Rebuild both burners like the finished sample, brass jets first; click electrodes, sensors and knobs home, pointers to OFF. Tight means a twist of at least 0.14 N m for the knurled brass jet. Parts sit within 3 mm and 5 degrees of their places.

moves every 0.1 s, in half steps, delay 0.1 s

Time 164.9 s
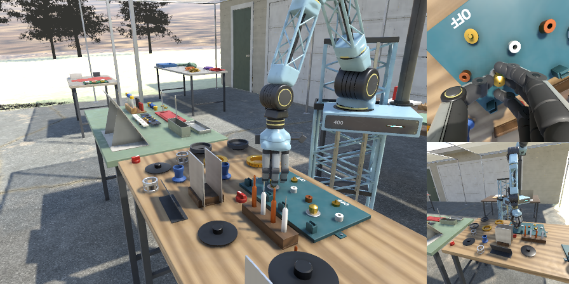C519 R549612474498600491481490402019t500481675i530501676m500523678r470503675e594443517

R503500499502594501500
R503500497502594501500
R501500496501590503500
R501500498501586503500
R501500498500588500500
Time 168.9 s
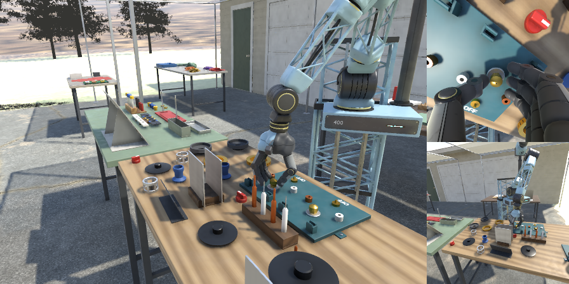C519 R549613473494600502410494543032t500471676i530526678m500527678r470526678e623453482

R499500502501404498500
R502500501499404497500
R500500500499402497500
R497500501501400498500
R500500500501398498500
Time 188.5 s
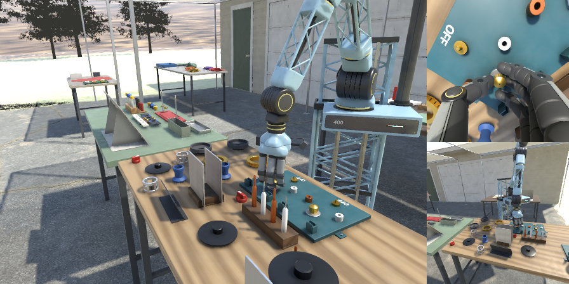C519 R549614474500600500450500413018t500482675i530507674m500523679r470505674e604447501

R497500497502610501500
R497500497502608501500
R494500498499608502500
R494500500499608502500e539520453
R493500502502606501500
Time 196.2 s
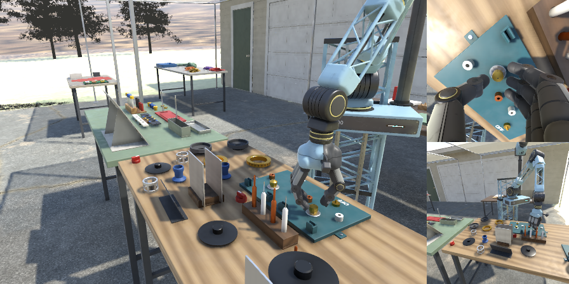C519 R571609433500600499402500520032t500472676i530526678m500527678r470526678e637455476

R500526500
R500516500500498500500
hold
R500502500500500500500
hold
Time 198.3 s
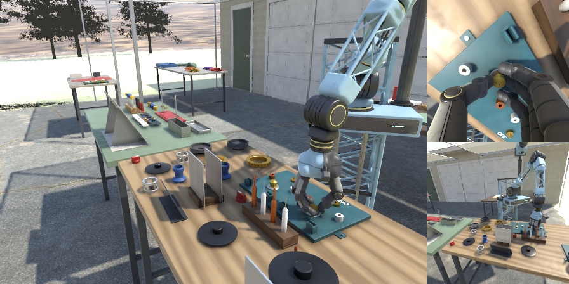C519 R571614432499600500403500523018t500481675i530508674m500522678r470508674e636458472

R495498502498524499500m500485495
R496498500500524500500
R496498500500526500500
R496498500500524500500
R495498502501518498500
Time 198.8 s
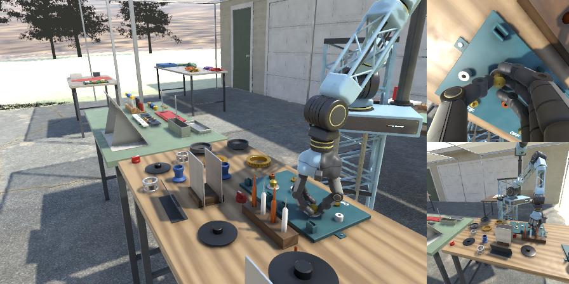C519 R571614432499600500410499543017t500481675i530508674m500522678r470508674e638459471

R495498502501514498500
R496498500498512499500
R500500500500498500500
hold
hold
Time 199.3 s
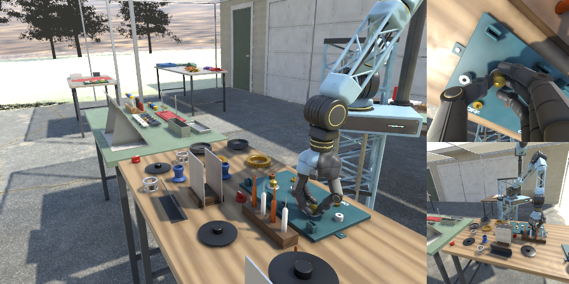C519 R571614432499600500413500550018t500481675i530508674m500522678r470508674e639460470

Rt500518493i500499500m500482494r500499500
hold
Rt500515494m500485495
Rt500506498m500493499
Rt500499500i500501500m500499500r500501500
Ri500502500m500501500r500502500
Rt500499499
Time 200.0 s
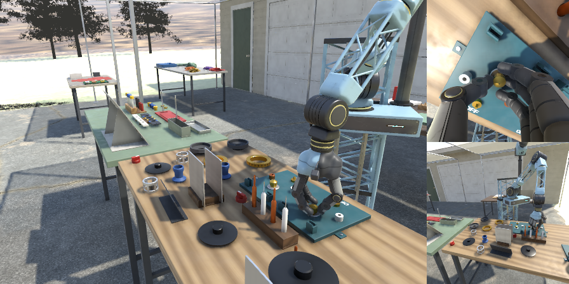C519 R571614432499600500413499549020t500480675i530508674m500524679r470507674e640460470

Ri500502500m500501499r500502500
Rt500499499i500503500m500502499r500503500
Rt500494500i500509501m500506500r500509501
Rt500492500i500512502m500505500r500513502
Rt500493501i500512503m500502500r500512503
Rt500498501m500499500r500508503
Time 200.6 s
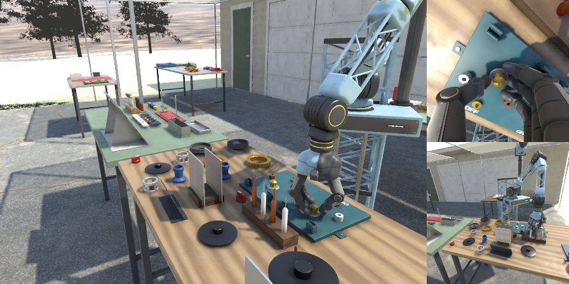C519 R571614433500600500413500549032t500474675i530519676m500529678r470518676e639460470

R500492500t500496501i500508502m500502500r500508502
R500482500i500506501m500502500r500507501
R500466500m500501500
R500454500t500499500m500499500r500502500
R499456502t500496500i500504500m500502500r500503500
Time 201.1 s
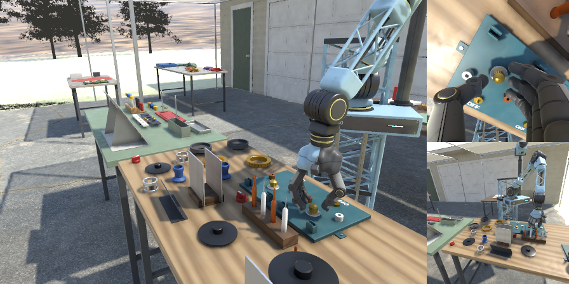C519 R571609432500600500413500549037t500469676i530528678m500530678r470529678e640458472

R500470500t500493500i500507500m500506500r500507500
R501486498t500490500i500510500m500509500r500510500
R500496500t500489500i500511500m500511500r500511500
Rt500490500i500510500m500509500r500509500
Rm500506500r500506500
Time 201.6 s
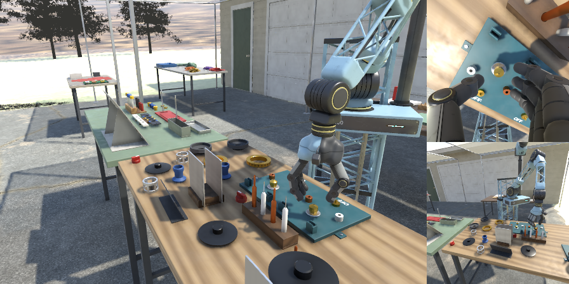C519 R571604432500600500413500549057t500459676i530539678m500540678r470540678e643454476

hold
Rt500497500i500504501m500503500r500504500
Rt500488503i500518502m500511502r500519502
Rt500472504i500541500m500527503r500541501
Rt500463502i500562488m500539501r500562488
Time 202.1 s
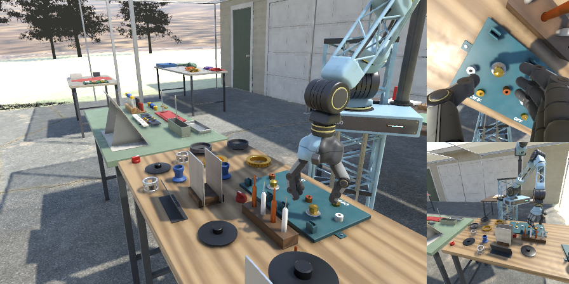C519 R571604433500600500413500549078t500449678i530554680m500550680r470554680e642454476

Rt500467499i500560478m500535498r500560478
Rt500480497i500540479r500531486
Rt500487496r500516489
Ri500507494m500503499r500509493
hold
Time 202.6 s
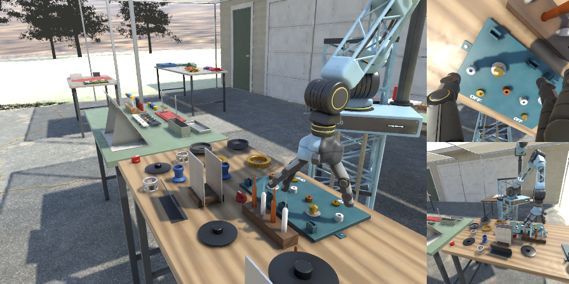C519 R571604433500600500413500549152t500411677i530623659m500589679r470618662e643454476

R497498503t500500499m500498499
R487494512t500505500i500501499m500494500
R472488528500502500500t500509500m500491500
R452486548t500510500m500490500
R433486564t500510499m500490499
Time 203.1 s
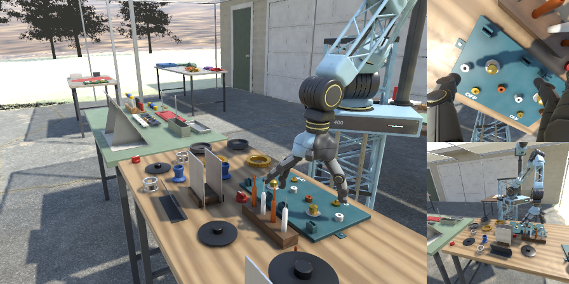C519 R567602437500600500413500550143t500415677i530624657m500582679r470624657e641453477

R419490579t500508499m500490499
R412494586t500507499m500490499
R410498590502502501500t500506500m500490500e443500515
R408500591t500507500m500489500e442504512
R410500590501502503500t500507500m500489500e438504517
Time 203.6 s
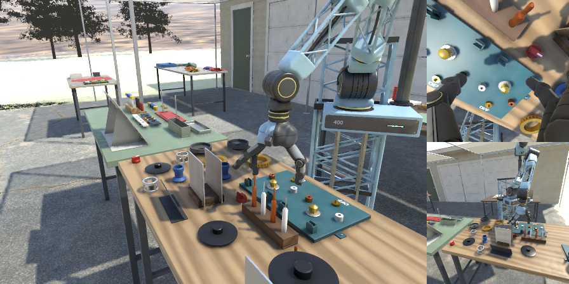C519 R545600459500600500414500551116t500427676i530624657m500566678r470624657e626451483

R409498589t500508500m500489500e435504520
R409498589t500508500m500489500e433508520
R409500589t500509500m500488501
R409500589501502503500t500509500m500495500
R410498590t500509500m500495500
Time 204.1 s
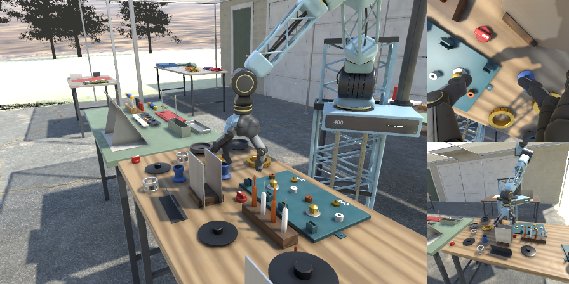C519 R520600484499600500414499551088t500438676i530624657m500549678r470624657e608453489

R411498588t500509500m500496500
R409500589500502500500t500509500
R409500589t500509500
R410500590501502503500t500501500m500496500e433530526
R410500590t500507499i500496503m500486498r500496503
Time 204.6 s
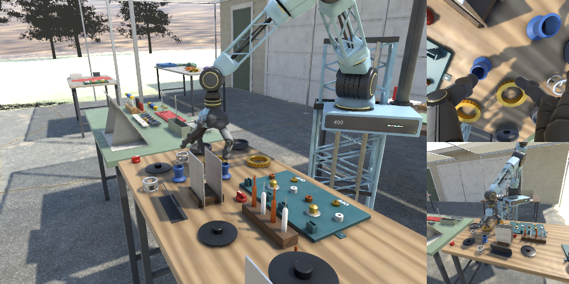C519 R495600509499600501415499553071t500450676i530624657m500544678r470624657e588458497

R409500588t500502500i500501500m500500499r500500499
R409506589501502503500t500504500m500504500r500501499
R414510587
R422512575
R438514562
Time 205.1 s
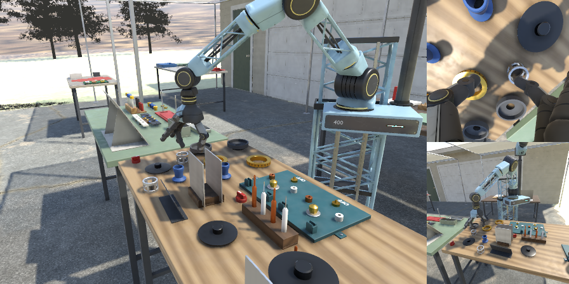C519 R471601533498600502416497553067t500453676i530625657m500543678r470625657e568468507

R458516542
R477514521
R491510507
R497506501
R502502501
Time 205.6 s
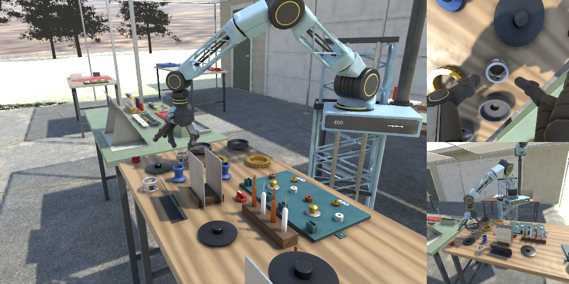C519 R463605541497600502416497553067t500454676i530625657m500544678r470625657e559474513

hold
hold
R500500500500502500500
hold
hold
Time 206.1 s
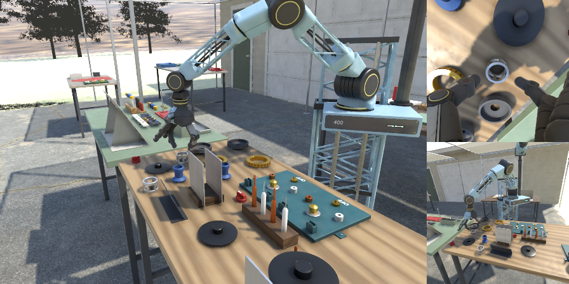C519 R463605542497600502416497554067t500454676i530625657m500544678r470625657e559475513

R499506497
R500516496500498500500t500502500m500498500
R499532497t500501500m500499500e490518492
R498540499t500505499i500498502m500493499r500498502
R499534497t500501500i500499500m500499500r500501500
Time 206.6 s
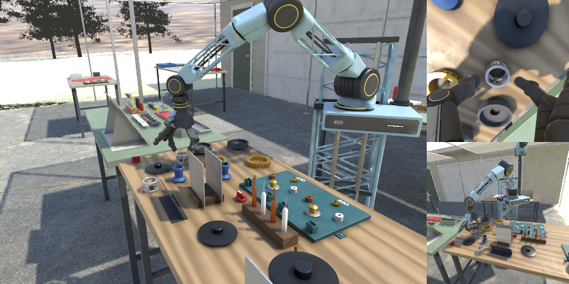C519 R463610541497600502416497553065t500455676i530625657m500543678r470625657e558477512

R501520498t500502500m500497500r500501500
R502510501t500508499i500498502m500489499r500496503
Rt500502500i500503497m500497500r500499500
Ri500504497m500502500r500501499
Rt500502500i500504496m500498500
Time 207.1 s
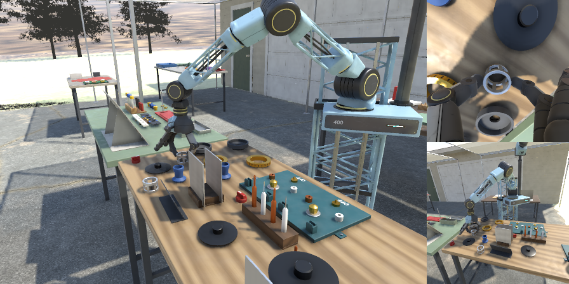C519 R463614541497600502416497554053t500460675i530621660m500536677r470622659e556480512

Rt500508499i500501499m500488498r500497503
Rt500513497i500495504m500479495r500493506
Rt500514497i500492506m500479494r500493506
R500498500t500515496i500492506m500478494r500492506
Rt500515497i500492506r500492506
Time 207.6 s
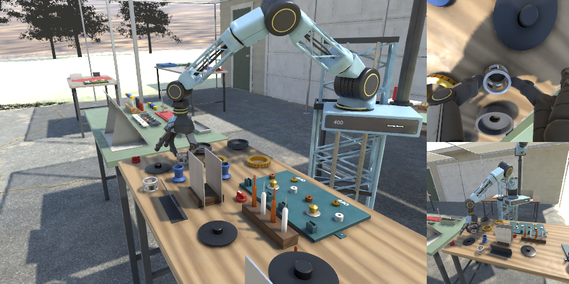C519 R463614541497600502416497554048t500462675i530617663m500533677r470618663e556480512

Ri500492505r500492506
Ri500492505r500492505
Ri500492505r500492505
R500496500i500492505r500492505
R501482498i500492505r500492505
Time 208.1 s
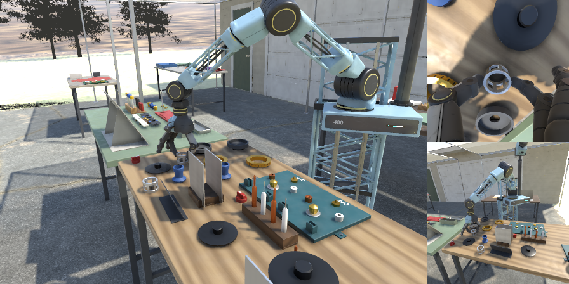C519 R463614541497600502416497554048t500462675i530606671m500533677r470606671e556480512

R503464497i500492504
R518438487500502500500
R535420475500504500500
R557428457500508500500i500497501
R576454441500512500500
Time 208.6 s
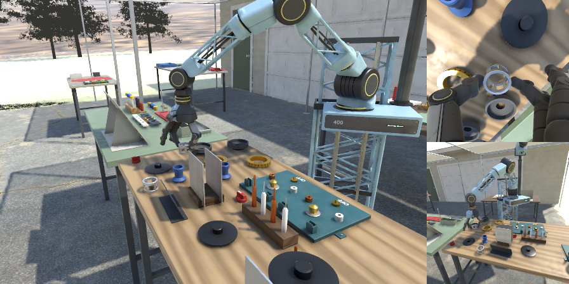C519 R468600537497600501417496555048t500462675i530597675m500533677r470599675e563471511

R588480431501512498500e575458454
R597494425501512498500e577466450
R599500424501514498500
R599500424501514498500
R599500424501514498500
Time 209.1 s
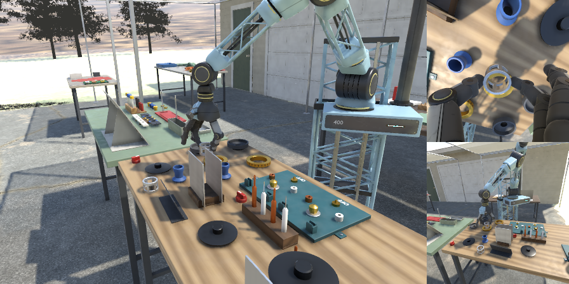C519 R492596517497600502424497565048t500462675i530595676m500533677r470599675e584459500

R602500423501512498500
R601500425501512498500
R598500426501514498500
R597500425501514498500
R597500423501512498500e583486473
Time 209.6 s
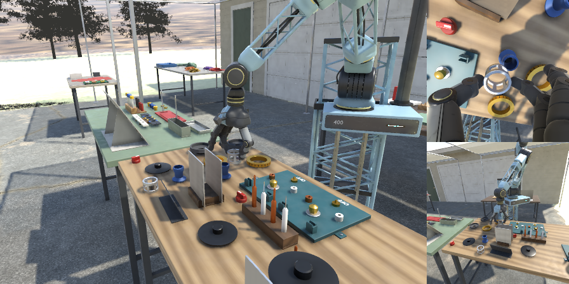C519 R519597496498600502434497575048t500462675i530595676m500533677r470599675e606452492

R599500424500512500500e584490476
R596502427500512500500e580490481
R583508437501512498500e563496481
R568520449499510497500e544506480
R545538466499506497500e517516477
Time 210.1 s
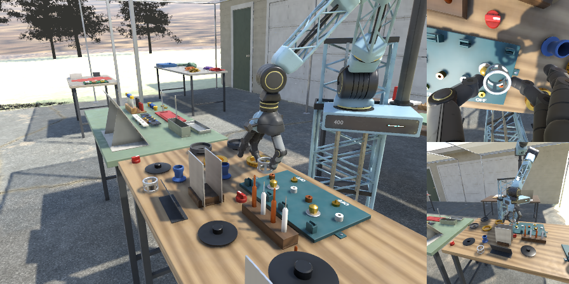C519 R544598477498600503443496582048t500462675i530595676m500533677r470599675e627449485

R524550481e495522474
R509544493500502500500e484518481
R503528499e485512488
R500512500e493504497
Re496502500
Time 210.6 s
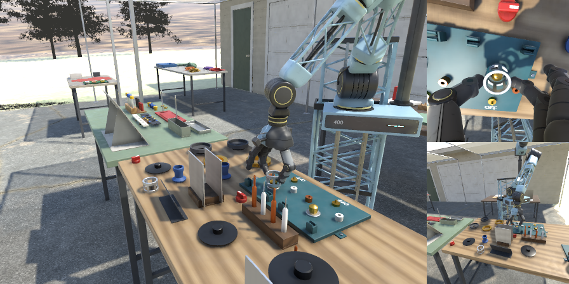C519 R549608473498600503445496583048t500462675i530595676m500533677r470599675e627453479

hold
hold
hold
R502504501
R501508503499500502500
R501508503
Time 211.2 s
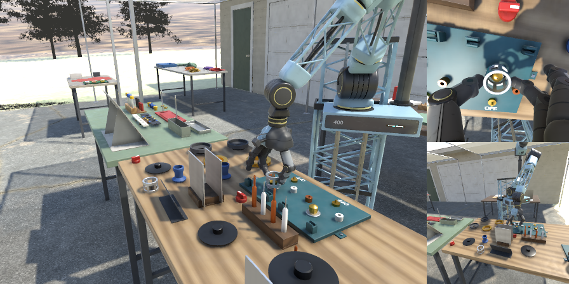C519 R549609473498600503445497583048t500462675i530595676m500533677r470599675e627454479

R500508500
R500508500
R500510500
R500508500
R500508500
